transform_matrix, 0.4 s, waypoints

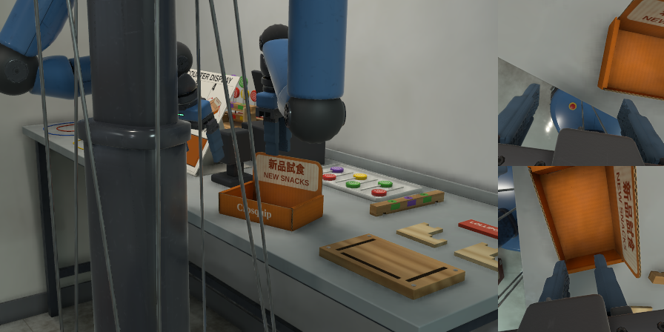R 309 -26 164, 4 1 -100, 99 -13 4, 32. L 263 147 142, 34 -3 -94, -9 -100 0, 94. Base. Camera -890 -682 468, 83 50 -25, 52 -85 0
right matrix: 0.127 0.991 0.041 0.309 0.992 -0.127 0.007 -0.026 0.013 0.040 -0.999 0.164; gripper: 0.032
left matrix: 0.935 -0.086 0.345 0.263 -0.081 -0.996 -0.029 0.147 0.346 -0.001 -0.938 0.142; gripper: 0.094
base: 0.000 0.000 0.000

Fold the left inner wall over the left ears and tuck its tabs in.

right matrix: 0.171 0.984 0.057 0.300 0.985 -0.171 -0.005 -0.047 0.005 0.057 -0.998 0.172; gripper: 0.094
left matrix: 0.935 -0.085 0.345 0.263 -0.081 -0.996 -0.029 0.147 0.346 -0.001 -0.938 0.141
